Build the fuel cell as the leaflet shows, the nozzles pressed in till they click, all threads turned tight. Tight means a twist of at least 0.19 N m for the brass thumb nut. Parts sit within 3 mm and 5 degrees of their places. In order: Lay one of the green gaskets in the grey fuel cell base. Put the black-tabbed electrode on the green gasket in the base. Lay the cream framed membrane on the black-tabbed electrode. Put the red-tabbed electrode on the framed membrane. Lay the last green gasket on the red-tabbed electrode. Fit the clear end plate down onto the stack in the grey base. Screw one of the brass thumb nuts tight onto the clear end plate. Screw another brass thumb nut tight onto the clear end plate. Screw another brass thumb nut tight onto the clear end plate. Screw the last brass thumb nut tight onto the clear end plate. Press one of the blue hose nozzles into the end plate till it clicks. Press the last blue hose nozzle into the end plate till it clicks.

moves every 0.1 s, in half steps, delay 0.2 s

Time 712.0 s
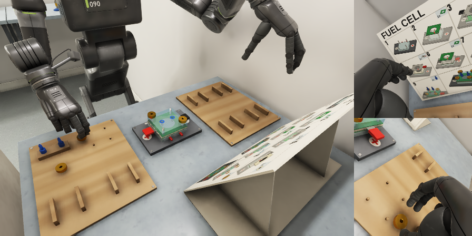C540 R429599357500600500575500434037t514521624i524573625m507573625r490540566l479539560e376596423 L558551373500600500420500560096t515512623i521394624m504394625r487393622l472395602e538543456

hold
hold
hold
R499514502500498500500e479500503
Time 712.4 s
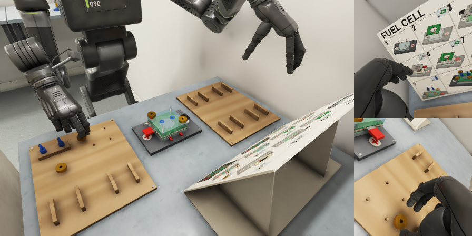C540 R429599357500600500575500434037t514521624i524573625m507573625r490540566l479539560e381597426 L558552373500600500420500560096t515512623i521394624m504394625r487393622l472395602e538543456

R499530502e459500506
R498534503e456500509
R498530503e466500508
R499518502e479500505
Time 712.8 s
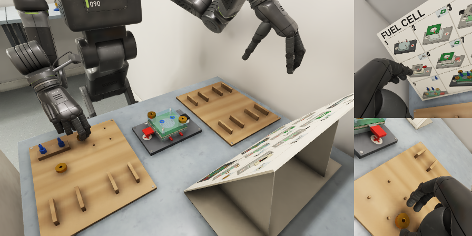C540 R429602357500600500575500434037t514521624i524573625m507573625r490540566l479539560e378597426 L558552373500600500420500560096t515512623i521394624m504394625r487393622l472395602e538543456

hold
hold
hold
hold
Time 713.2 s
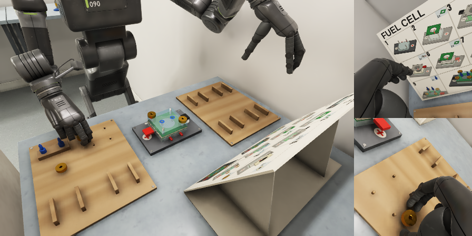C540 R429607357500600500575500434037t514521624i524573625m507573625r490540566l479539560e373597427 L558552373500600500420500560096t515512623i521394624m504394625r487393622l472395602e538543456

hold
R498496499
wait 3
Rt501504500i500496500m500495500
hold
Rt500504500m500495500
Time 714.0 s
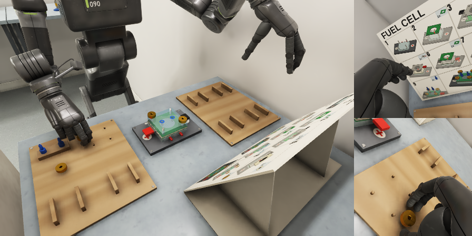C540 R429606357500600500575500434037t514521624i524573625m507573625r490540566l479539560e373597427 L558552373500600500420500560096t515512623i521394624m504394625r487393622l472395602e538543456

Rt500503500i500496500m500495500
Rt500503500m500495500
Rt500503500i500497500m500495500
Rt500504500i500496500m500495500
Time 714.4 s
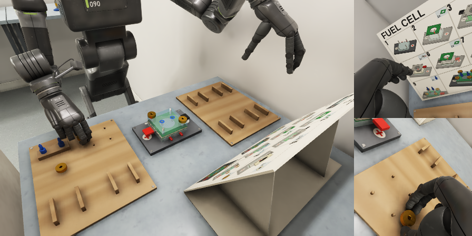C540 R429606357500600500575500434025t515526624i524567625m507565625r490540566l479539560e373597427 L558552373500600500420500560096t515512623i521394624m504394625r487393622l472395602e538543456

Rt500499500m500497500
Ri500496500m500500499
Rt500504499i499500500m500498499
Rt501512497i499498499m499495498r500500499l500500498
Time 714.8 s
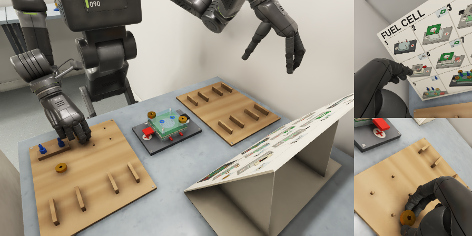C540 R429606357500600500575500434021t515527624i524564625m507562626r490540566l479539560e373597427 L558552373500600500420500560096t515512623i521394624m504394625r487393622l472395602e538543456

Rt501515497i499497499m499493498r500500497l501500497
R499496502t501512497i499495499
R499494502r500500497l501501497e488498492
R499478502498498499500i499494498r500500497e475494476
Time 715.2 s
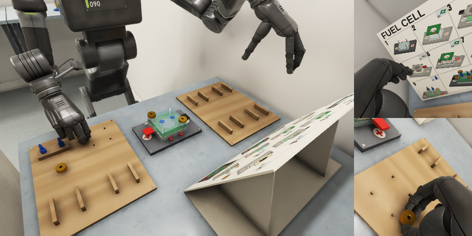C540 R429606357500600500575500434018t516530624i523564625m506561625r490540564l479539558e373597427 L558552373500600500420500560096t515512623i521394624m504394625r487393622l472395602e538543456

R499456502500496500500l500500498e479492459
R503430502500490500500t500511497i499493498r499500497l500500498
R511406505500482500500
R532412514500472500500m500494497r500501497l500501498
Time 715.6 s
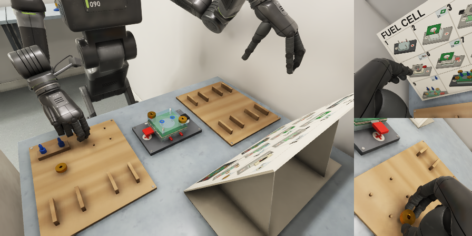C540 R429603357500600500576500435017t516530624i523564625m506560625r491540561l479540555e370596423 L558552373500600500420500560096t515512623i521394624m504394625r487393622l472395602e538543456

R560440526500464500500t500513497l500501498
R585470535500460500500t500514496i499492498m500493497r500501498
R596488540500458500500t501515495r500501499l500501499e536484457
R597496542500458500500l500501499e536484461
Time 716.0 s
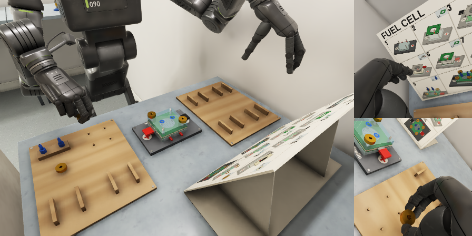C540 R435587359500600499586500450017t515530624i523564625m506560625r490541558l479541552e375592409 L558551373500600500420500560096t515512623i521394624m504394625r487393622l472395602e538543456

R599498540501460498500m500493497r499501499e533480457
R599498540501460498500i499492497r499501499e539476456
R600498541501458498500e541470450
R600498541501458498500e547468455
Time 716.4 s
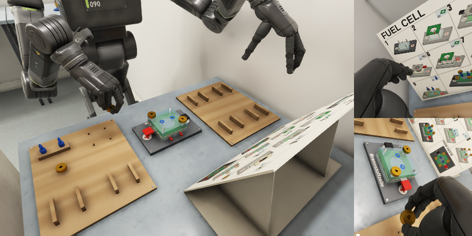C540 R455586367499600499597500476016t515530624i524564625m506560625r490542556l478542551e383589400 L558552373500600500420500560096t515512623i521394624m504394625r487393622l472395602e538543456

R600498541501460498500e552464455
R599498540499460497500e549454449
R600498541499458497500e550444440
R587500535499464497500e546442446
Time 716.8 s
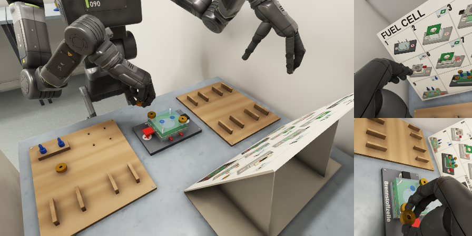C540 R475586375499600500600501504016t515530624i524563625m506560625r490542556l478542551e392583391 L558552373500600500420500560096t515512623i521394624m504394625r487393622l472395602e538543456

R568502529501472498500e540452462
R541504518501482498500e525470481
R518502510e511488491
R503498502
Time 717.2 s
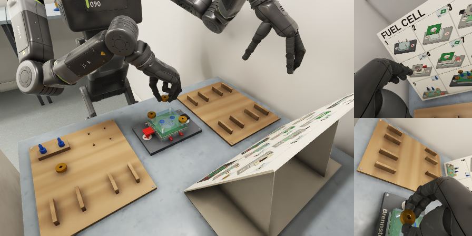C540 R492587381499600499596501529016t515530624i524563625m506560625r490542556l478542551e402572381 L559552373500600500420500560096t515512623i521394624m504394625r487393622l472395602e538543456

hold
hold
R498512496501500498500
R500526493
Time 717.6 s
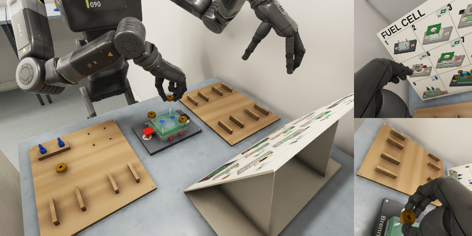C540 R495587383499600500595501533016t515530624i524563625m506560625r490542556l478542551e403570379 L558552373500600500420500560096t515512623i521394624m504394625r487393622l472395602e538543456

R500532493501500498500
R501528496
R499520497
R498514499
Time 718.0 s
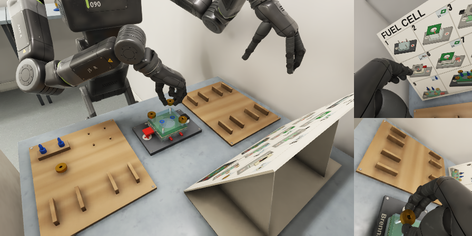C540 R495591381500600500594500533016t515530624i524563625m506560625r490542556l478542551e402571380 L558552373500600500420500560096t515512623i521394624m504394625r487393622l472395602e538543456

R497506501
hold
Rt500511498m500494498r500501500
R497498501t500508498i499493498m500496498
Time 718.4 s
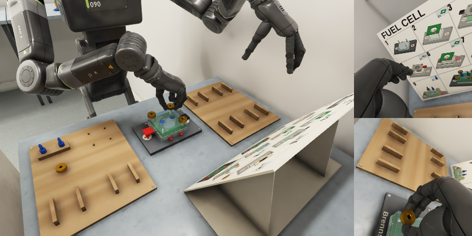C540 R496595381500600500594500533016t515531623i524564625m506559625r490542556l478542551e402573381 L558552373500600500420500560096t515512623i521394624m504394625r487393622l472395602e538543456

hold
Rt500511497m500495498
Rt500509497m500496498
R497496501498504499500t500511497m500495498
R497496501500516500500i498492498m500494498
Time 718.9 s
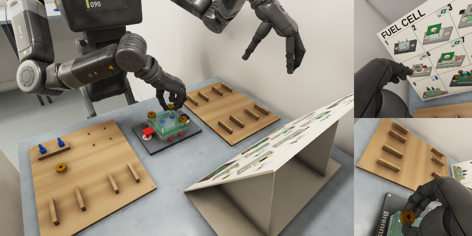C540 R496595381500600500594500533016t515530624i524564625m506559625r490543556l478542551e401573381 L559552373500600500420500560096t515512623i521394624m504394625r487393622l472395602e538543456

R496498499500552500500t500510498i498493498m500495498
R496498499500592500500t501510498
R494498501500614500500t501509498e504544558
R494498501501618498500t502511497
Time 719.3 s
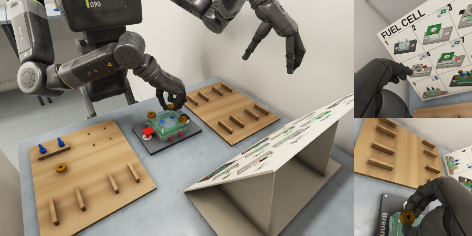C540 R495595381500600500600500510016t514530624i524564625m506559625r490543556l478542551e400574383 L559552373500600500420500560096t515512623i521394624m504394625r487393622l472395602e538543456

R496498499502620501500t502513496i499492497m500494497e542522552
R497498501500622500500t502514496i499491498m500493497e561508546
R499498502500622500500i499491497e574494538
R498498503500614500500i498492498e575476517
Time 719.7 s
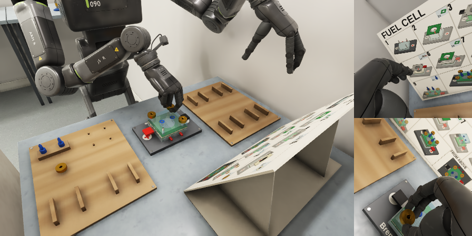C540 R495595381501600501568500427016t514530624i524563625m507559624r490543556l478542551e407582396 L558552373500600500420500560096t515512623i521394624m504394625r487393622l472395602e538543456

R499498502499576502500t503515496
R498498499499532502500e525482495
hold
R498498499t505516495
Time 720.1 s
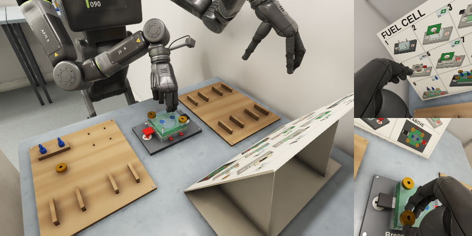C540 R495595382501600500521500402016t513530624i523562625m507559625r490543556l478542551e416579399 L559552373500600500420500560096t515512623i521394624m504394625r487393622l472395602e538543456

hold
R500498500500494500500t502508498i499496499m500497499e498494489
R503496502500484500500t499500500i500499500m500501500e492488473
R503494502500458500500t499499500i500501500
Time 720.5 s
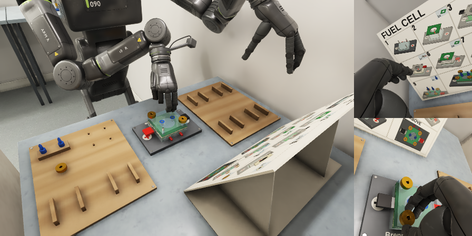C540 R495595382501600500520500402016t514529624i523563625m507558624r490543556l478542551e417578398 L558552373500600500420500560096t515512623i521394624m504394625r487393622l472395602e538543456

R503494502500422500500t499499500i500502500m500502500e445488441
R501496503500396500500t500499500i500502500m500502500
R498498503500384500500t501498500i500503500m500502500
R496496502498384499500t500496500m500503500
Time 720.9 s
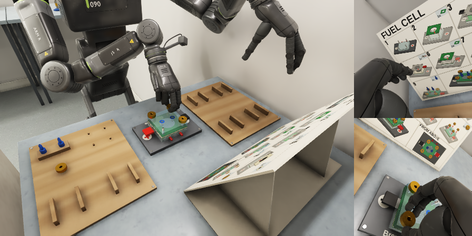C540 R495595382500600500553500415021t513527625i523564625m507562625r490543556l478542551e411577391 L559552373500600500420500560096t515512623i521394624m504394625r487393622l472395602e538543456

R497496501499384497500t500498500i500501500m500502499
R497496501501384498500
R498498499501384498500
R500498500501386498500
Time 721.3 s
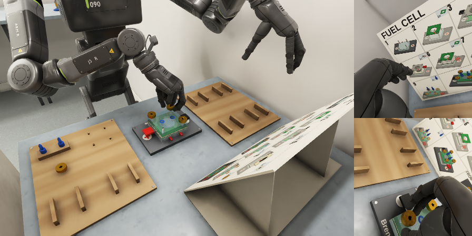C540 R495595382500600499598500479027t513524625i523567625m506565625r490543556l478542551e398571379 L558551373500600500420500560096t515512623i521394624m504394625r487393622l472395602e538543456

R500496500501386498500
R499496502501384498500m500499500
R499496502501386498500
R499498502499384497500
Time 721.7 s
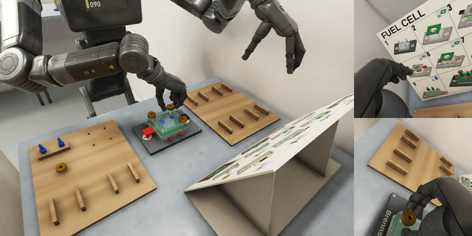C540 R495595382500600500584500555027t513524625i523566625m506565624r490543556l478542551e400562371 L558552373500600500420500560096t515512623i521394624m504394625r487393622l472395602e538543456

R499496502498384499500
R498498503498386499500m501499500
R498498503500384500500e611426543
R496498502500410500500e587432535
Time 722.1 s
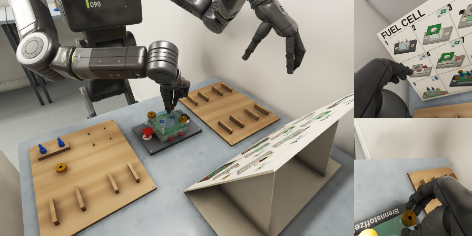C540 R495595382501600500519500598026t513524625i523566625m506564624r490543556l478542551e417552373 L559552373500600500420500560096t515512623i521394624m504394625r487393622l472395602e538543456

R497494498498452499500t501500500m500503500r500499502l500499501
Rt501501500i500501500m499504501r500500504l501497503
Rr500498505l501498505
R496498499500500500500t501501500r500500504
